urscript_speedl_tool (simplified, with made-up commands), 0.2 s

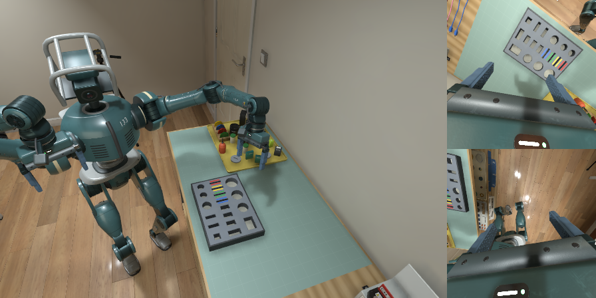R -438 530 477, 0 100 0, -73 0 -68, 110. L 117 655 688, -6 96 -26, -63 17 76, 110. Base. Camera 984, 2 66 75, 100 -2 0

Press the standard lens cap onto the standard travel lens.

right: speedl(in_tool([0.000, 0.000, 0.000, 0.00, 0.00, 0.00]), a=5)
right: rq_move(0)
left: speedl(in_tool([-0.463, 0.065, 0.084, 0.16, -0.09, -2.15]), a=5)
left: rq_move(0)
set_base([0.000, 0.000, 0.00])
